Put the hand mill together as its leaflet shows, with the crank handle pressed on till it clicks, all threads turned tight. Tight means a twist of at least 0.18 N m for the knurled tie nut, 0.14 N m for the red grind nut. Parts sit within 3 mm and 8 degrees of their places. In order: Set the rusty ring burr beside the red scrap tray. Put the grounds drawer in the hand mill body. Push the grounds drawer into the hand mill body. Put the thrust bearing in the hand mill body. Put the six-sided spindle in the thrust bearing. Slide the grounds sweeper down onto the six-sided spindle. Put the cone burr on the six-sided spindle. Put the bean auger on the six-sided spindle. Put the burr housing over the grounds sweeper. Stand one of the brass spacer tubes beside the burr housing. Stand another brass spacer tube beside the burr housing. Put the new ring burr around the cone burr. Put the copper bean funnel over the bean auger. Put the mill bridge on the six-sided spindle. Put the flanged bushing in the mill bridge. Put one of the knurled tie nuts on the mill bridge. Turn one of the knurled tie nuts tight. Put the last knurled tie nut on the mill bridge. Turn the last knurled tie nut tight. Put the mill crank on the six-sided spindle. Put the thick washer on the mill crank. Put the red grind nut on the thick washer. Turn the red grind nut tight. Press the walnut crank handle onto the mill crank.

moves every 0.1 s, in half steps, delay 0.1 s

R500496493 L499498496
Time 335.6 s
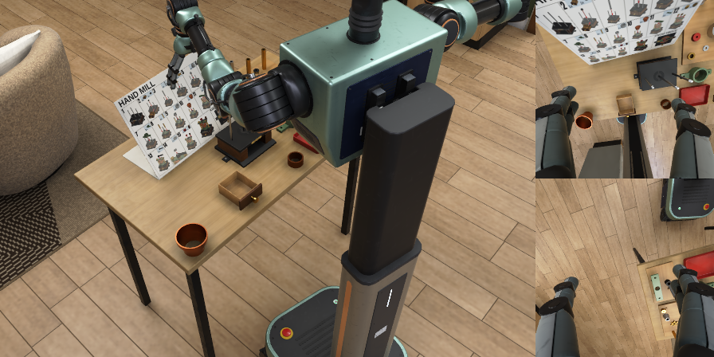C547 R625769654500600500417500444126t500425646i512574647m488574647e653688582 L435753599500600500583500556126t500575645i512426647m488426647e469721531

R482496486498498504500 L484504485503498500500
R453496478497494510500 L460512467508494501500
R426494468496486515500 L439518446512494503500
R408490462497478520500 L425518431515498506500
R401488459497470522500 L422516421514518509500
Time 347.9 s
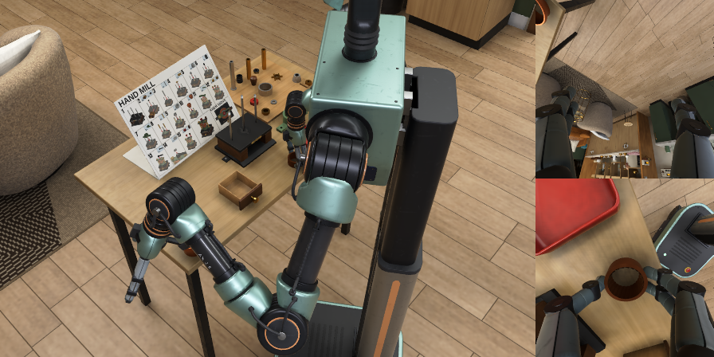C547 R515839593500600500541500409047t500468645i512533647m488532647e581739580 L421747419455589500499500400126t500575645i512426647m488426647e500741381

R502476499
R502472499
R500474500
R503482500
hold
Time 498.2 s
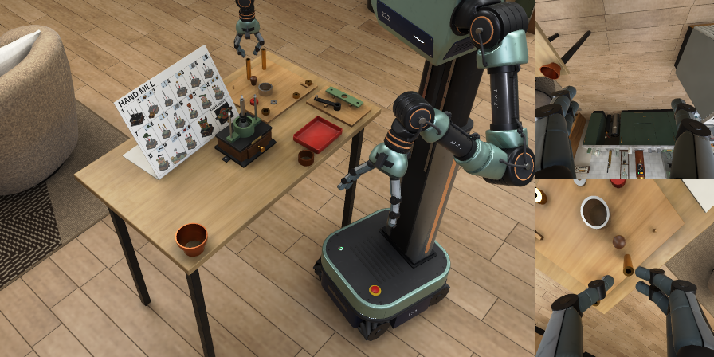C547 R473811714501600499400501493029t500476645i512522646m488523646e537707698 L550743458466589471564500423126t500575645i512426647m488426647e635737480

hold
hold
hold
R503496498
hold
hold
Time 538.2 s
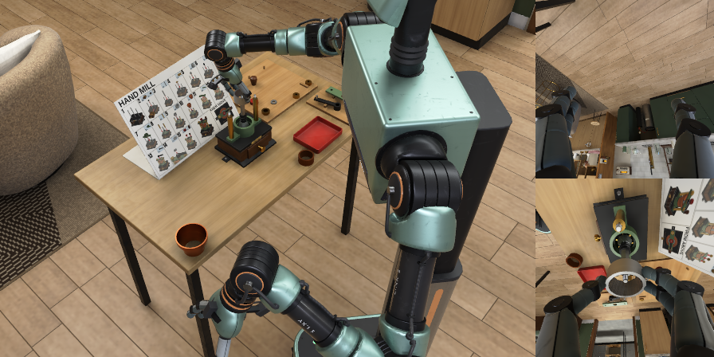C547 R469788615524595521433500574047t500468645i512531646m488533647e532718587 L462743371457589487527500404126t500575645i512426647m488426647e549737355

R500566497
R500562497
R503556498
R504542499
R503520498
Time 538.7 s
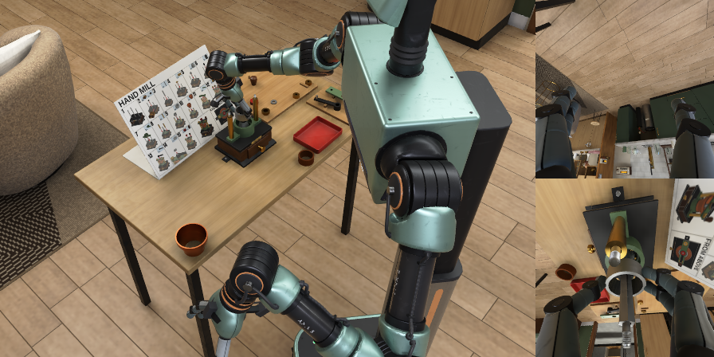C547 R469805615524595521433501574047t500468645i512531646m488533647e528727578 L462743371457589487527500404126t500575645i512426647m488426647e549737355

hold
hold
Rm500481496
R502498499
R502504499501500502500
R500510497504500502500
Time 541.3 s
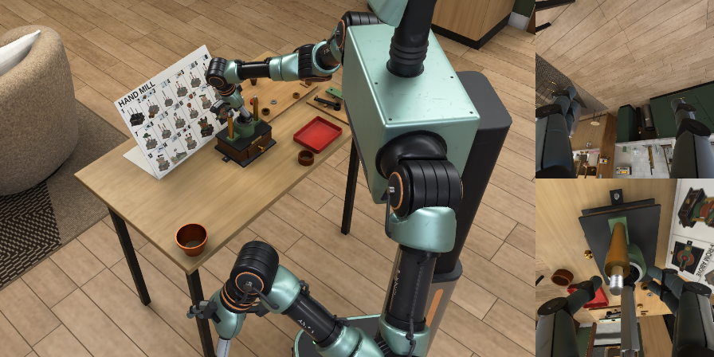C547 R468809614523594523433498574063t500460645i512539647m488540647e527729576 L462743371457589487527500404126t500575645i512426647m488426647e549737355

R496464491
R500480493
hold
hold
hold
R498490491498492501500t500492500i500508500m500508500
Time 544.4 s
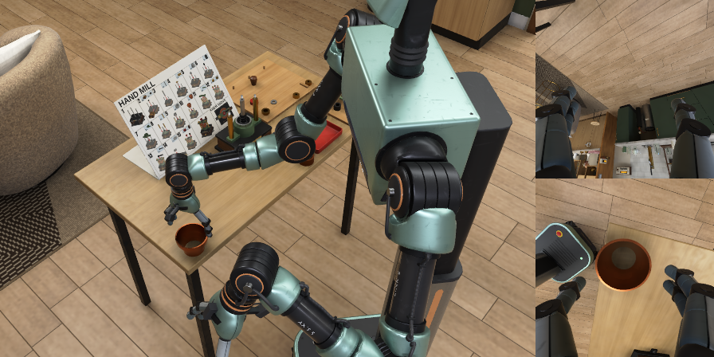C547 R433820503501600501410500544110t500436646i512563647m488563647e510744513 L462743370457589487527500404126t500575645i512426647m488426647e549737355

hold
R502498503
R501502502
R502516503498500501500
R505532504
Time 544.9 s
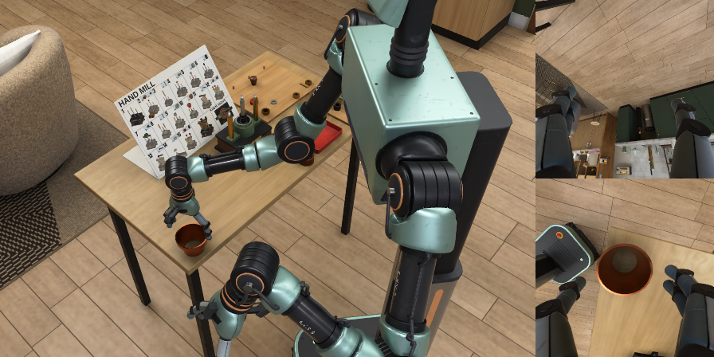C547 R433821502500600500410500544110t500436646i512563647m488563647e510744513 L462743370457589487527500404126t500575645i512426647m488426647e549736355

R505538504
R502532503t500505500i500496500m500497500
R502524503t500506500i500495500m500496500
R501516502i500495500m500496500
R503508500i500495500m500496500
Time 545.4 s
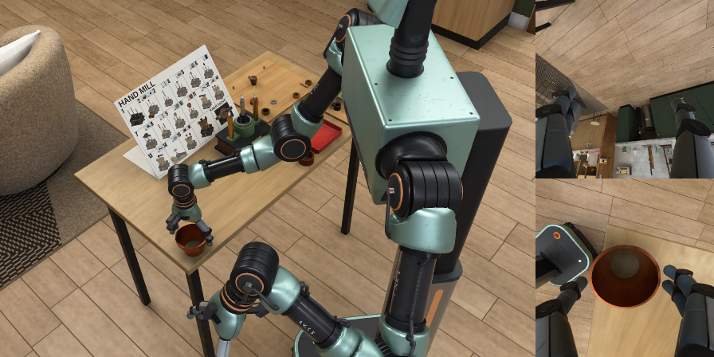C547 R433829503500600500410500544104t500440646i512560647m488561647e507742514 L462743370457589487527500404126t500575645i512426647m488426647e549737355

Ri500495500m500496500
Rt500501500i500495500m500496500
Rt500502500i500495500m500496500
Rt500503500i500499500m500496500
Rt500504500m500496500
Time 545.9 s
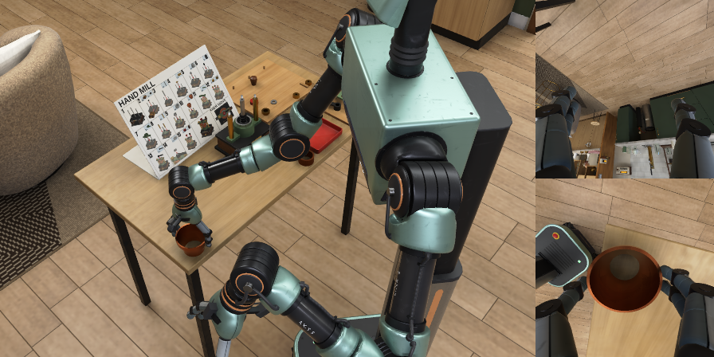C547 R433831503500600500410500544096t500442646i512554646m488556647e507742513 L462743370457589487527500404126t500575645i512426647m488426647e549736355

Rt500504500i500501500m500496500
Rt500499500m500495500
Rt500505500i500495500
Rt500512501i500489501m500491501
Rt500519500i500485500m500487500
R501496502
R501486502t500519500i500485500m500486500
R501476502
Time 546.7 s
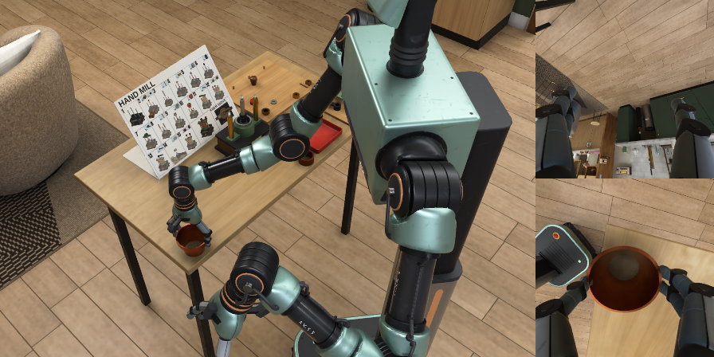C547 R434831502500600500410500544089t500446646i512552647m488551647e507742513 L462743370457589487527500404126t500575645i512426647m488426647e549736355

R503472500m500486500
R503472500
R501480502
hold
hold
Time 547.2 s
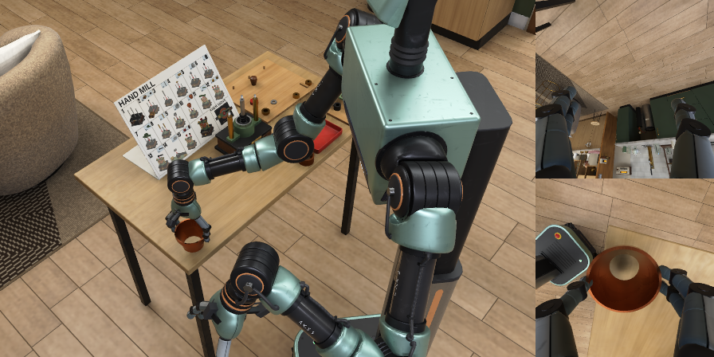C547 R433825503500600500410500544088t500446646i512552647m488551647e509743513 L462743370457589487527500404126t500575645i512426647m488426647e549736355

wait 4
R502498503
hold
hold
hold
R502470513
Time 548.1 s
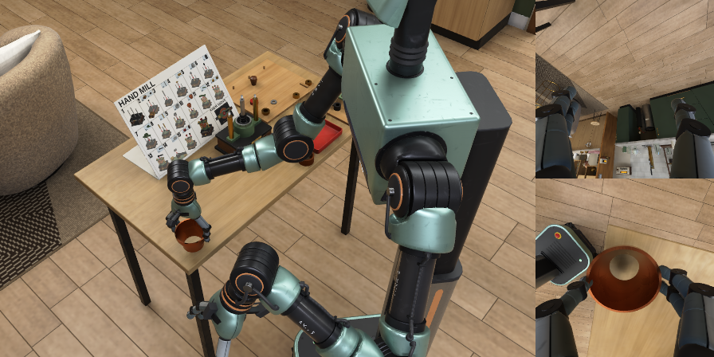C547 R433825503500600500410500544088t500446646i512552647m488551647e509743514 L462743370457589487527500404126t500575645i512426647m488426647e549736355

R505442526
R507426550
R511426572
R512430586500502500500
R514440592
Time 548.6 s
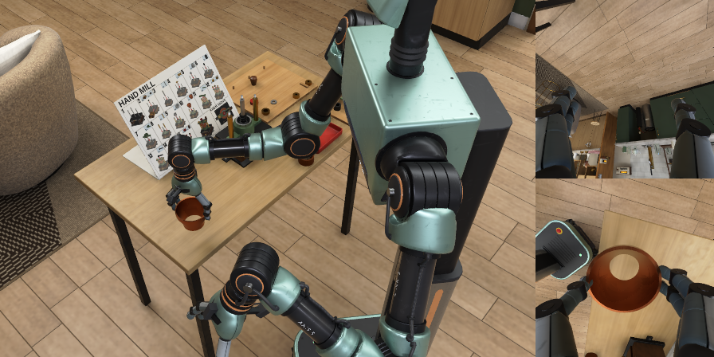C547 R435810515499600500410499544088t500446646i512551647m488551647e514746520 L462743370457589488527500404126t500575645i512426647m488426647e549736355

R515450589 L501498502
R515458579
R511466562
R509472546
R507484522
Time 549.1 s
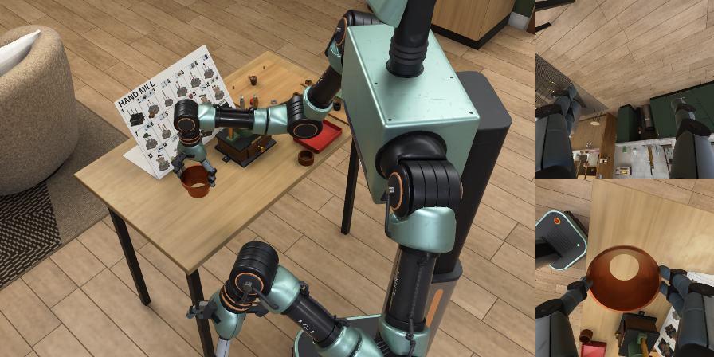C547 R438798535499600500411500545088t500446646i512551647m488551647e518746538 L462743370457589487527500404126t500575645i512426647m488426647e549737355

hold
R503498500
hold
B499499500
R501496502 B496494500
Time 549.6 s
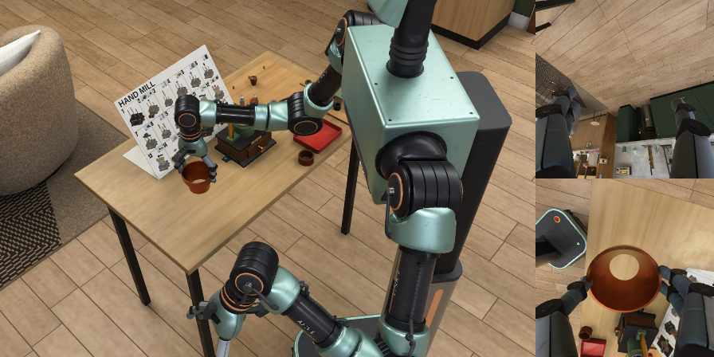C547 R438797537500600500411500545088t500446646i512551647m488551647e518746541 L462743370457589487527500404126t500575645i512426647m488426647e549737356

B488484500
B479472500
R508498511 B472462499
B468455499
B464451499
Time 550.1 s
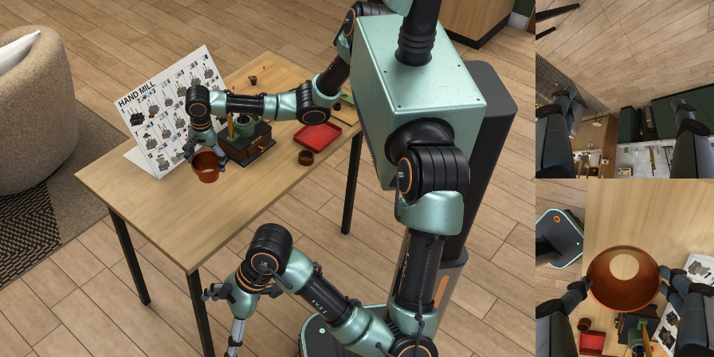C547 R447797551500600500411500545088t500446646i512551647m488551647e525746553 L470743384457589488527500404126t500575645i512426647m488426647e555737367

B464451499
B465453499
B470459500
B477467500
B484478499
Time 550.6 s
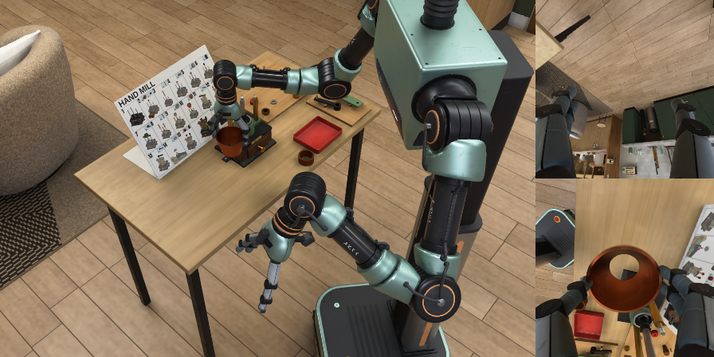C547 R463797578500600499411500545088t500446646i512551647m488551647e541746579 L486742411457589487527499404126t500575645i512426647m488426647e571737394

B492489499
hold
hold
hold
hold
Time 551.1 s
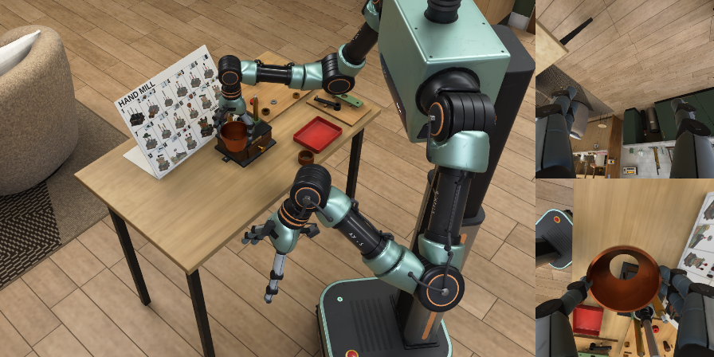C547 R465797581500600500411500545088t500446646i512551647m488551647e544746585 L487743415457589488527500404126t500575645i512426647m488426647e574737400

hold
hold
hold
hold
hold
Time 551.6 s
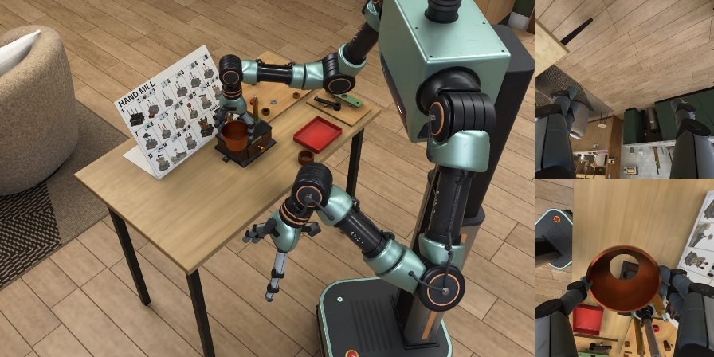C547 R465797582500600500411500545088t500446646i512551647m488551647e545746586 L488743416457589487527499404126t500575645i512426647m488426647e574737400

R505472514500506500500
R510444533500514500500
R512422549500518500500
R513414558500518500500
R512414566500516500500
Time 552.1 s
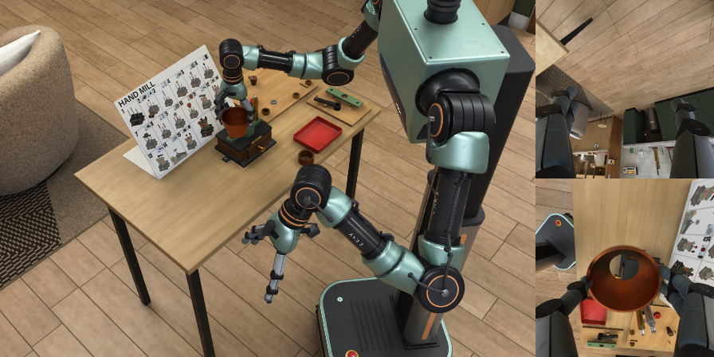C547 R466785589500600500416500554088t500446646i512551647m488551647e545743593 L488743415457589488527500404126t500575645i512426647m488426647e574737400

R511422572499512498500
R510434583499502498500
R511454587500490500500
R510478576500480500500
R509502556500476500500
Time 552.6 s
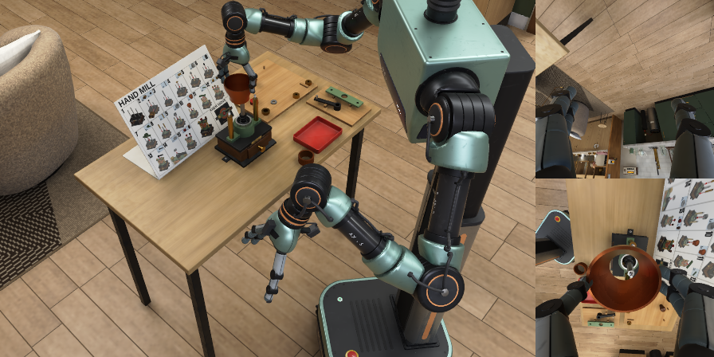C547 R469769610500600500417500555088t500446646i512551647m488551647e546731615 L488743415457589488527500404126t500575645i512426647m488426647e574737400

R506532528500484500500
R503554508
R502562496500498500500
R502562499
R503564500
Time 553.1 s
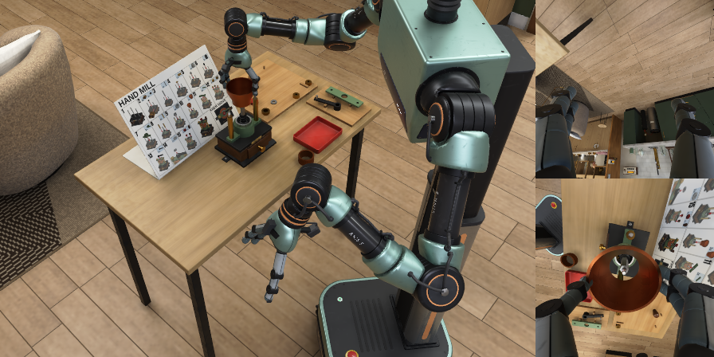C547 R469779616500600499412501547088t500446646i512551647m488551647e548731617 L488743415457589488527500404126t500575645i512426647m488426647e574737400

R504564499
R504552499
R502538499
R502522499
hold
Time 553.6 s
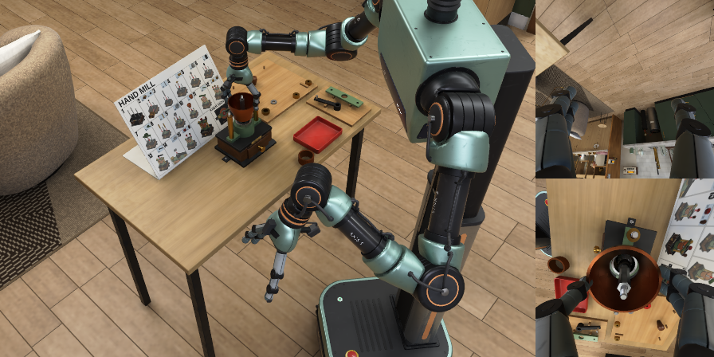C547 R470796616501600499412501547088t500446646i512551647m488551647e549735611 L488743415457589488527500404126t500575645i512426647m488426647e574737400

hold
hold
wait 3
R502494499
hold
hold
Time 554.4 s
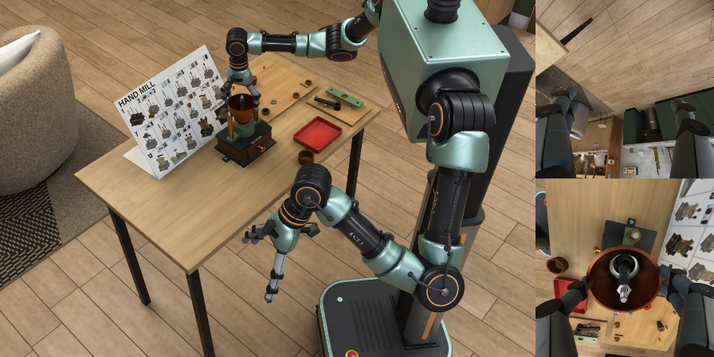C547 R469796616500600500412500547088t500446646i512551647m488551647e549736611 L488743415457589488527500404126t500575645i512426647m488426647e574737400

hold
R504508499
R506518501
R506520501
R503512500
R502508499
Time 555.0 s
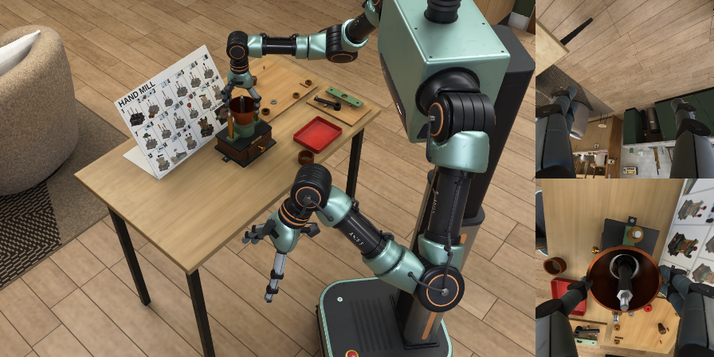C547 R470799616500600500412500547088t500446646i512551647m488551647e549736610 L488743415457589488527500404126t500575645i512426647m488426647e574737400

R502504499
R502502499
hold
hold
hold
R504502499
